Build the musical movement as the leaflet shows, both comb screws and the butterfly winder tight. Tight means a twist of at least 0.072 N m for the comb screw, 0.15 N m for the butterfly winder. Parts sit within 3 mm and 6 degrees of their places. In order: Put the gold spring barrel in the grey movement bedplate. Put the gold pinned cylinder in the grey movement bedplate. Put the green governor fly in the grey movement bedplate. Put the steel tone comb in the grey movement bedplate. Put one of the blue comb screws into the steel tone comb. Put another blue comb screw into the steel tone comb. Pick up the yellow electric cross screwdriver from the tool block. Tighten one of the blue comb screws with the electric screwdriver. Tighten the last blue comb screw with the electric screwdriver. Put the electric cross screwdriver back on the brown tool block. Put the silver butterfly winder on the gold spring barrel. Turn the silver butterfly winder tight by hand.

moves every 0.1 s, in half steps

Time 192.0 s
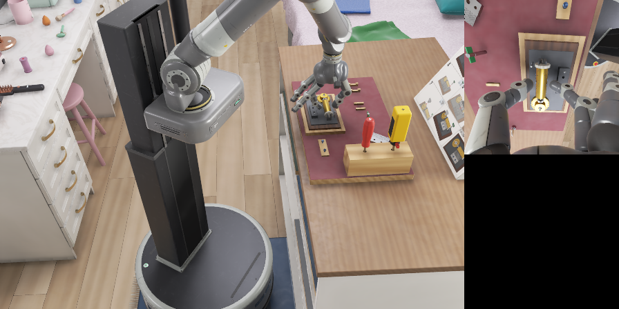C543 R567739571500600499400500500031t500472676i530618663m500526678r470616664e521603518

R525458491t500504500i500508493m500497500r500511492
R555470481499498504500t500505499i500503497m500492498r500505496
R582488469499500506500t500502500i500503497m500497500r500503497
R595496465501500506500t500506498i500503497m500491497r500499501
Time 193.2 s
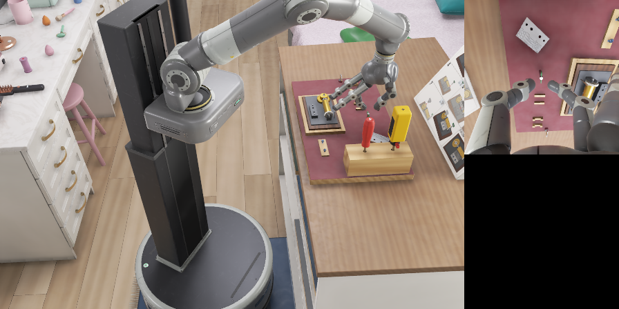C543 R601735559493600500400493499023t500476676i530625657m500522678r470624657e533618513

hold
R498522498
R496538499
R496538499
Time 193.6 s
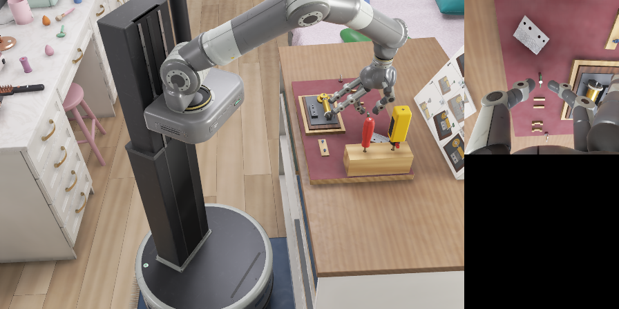C543 R600740559493600500400493499023t500476676i530625657m500522678r470624657e535620513

R498526498t500504500m500497500
R500516500t500505500m500496500
R500508500t500505500m500496500
Rt500505500m500496500
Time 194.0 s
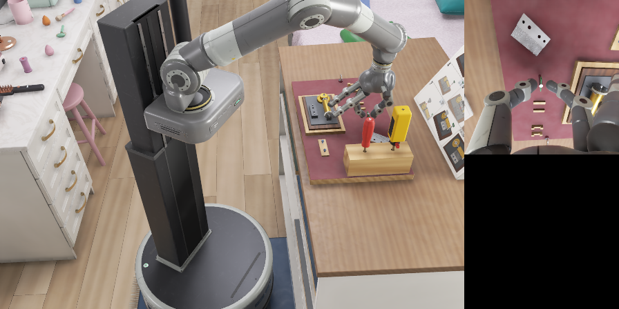C543 R600742559493600500400493499015t500480676i530625657m500518678r470624657e536622513

Rt500505500m500496500
Rt500505500m500496500
Rt500505500m500496500
Rt500505500m500496500
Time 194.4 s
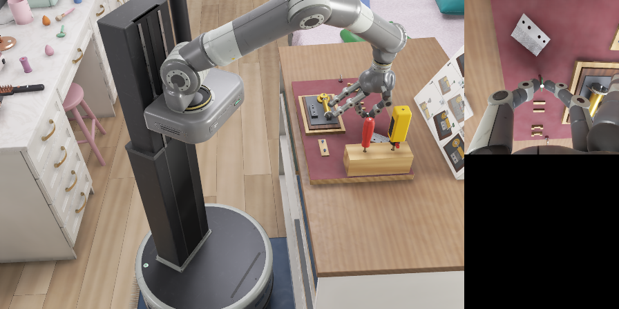C543 R600742558493600500400493499006t500485676i530625657m500514678r470624657e536622513

Rt500502500m500495500
R500490500t500502499i500499501m500496499r500499501
R500476500t500505497i500495505m500492496r500495505
R498464500t500507496i500493506m500489494r500493506
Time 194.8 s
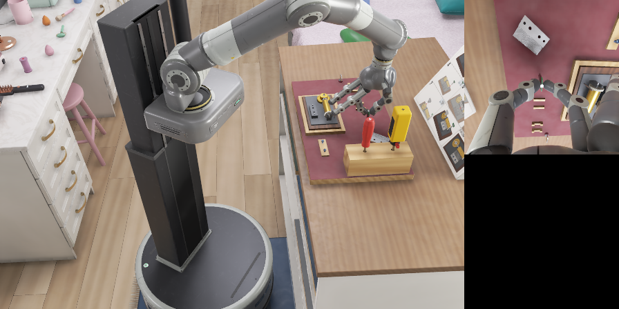C543 R600738559493600500400493499003t500486676i530623659m500513678r470622659e535620513

R494458501i500492507m500490495r500493506
R480456502t500508497i500490507m500489496r500492506
R458458504i500493505r500492506
R432460505500500502500i500494504r500492506
